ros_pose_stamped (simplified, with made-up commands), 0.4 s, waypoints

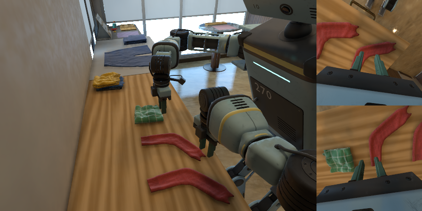R 481 -195 957, -1 -1 -100, -2 100 -1, 30. L 391 66 935, 1 0 -100, -24 97 0, 32. Base. Camera 652 506 1445, -18 -82 -55, -97 24 -4
right_pose: {position: {x: 0.4808, y: -0.1951, z: 0.9570}, orientation: {x: 0.010, y: -1.000, z: 0.003, w: 0.003}}
right_gripper: {position: 0.0298}
left_pose: {position: {x: 0.3910, y: 0.0657, z: 0.9347}, orientation: {x: -0.121, y: 0.993, z: -0.002, w: 0.004}}
left_gripper: {position: 0.0322}
base: {forward: 0.0000, left: 0.0000, turn_left: 0.000}

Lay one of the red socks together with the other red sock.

right_pose: {position: {x: 0.5245, y: -0.0519, z: 0.9087}, orientation: {x: 0.027, y: -1.000, z: 0.002, w: 0.001}}
left_pose: {position: {x: 0.3662, y: 0.1334, z: 0.9059}, orientation: {x: -0.247, y: 0.969, z: -0.002, w: 0.004}}
base: {forward: 0.0000, left: 0.0001, turn_left: 0.000}
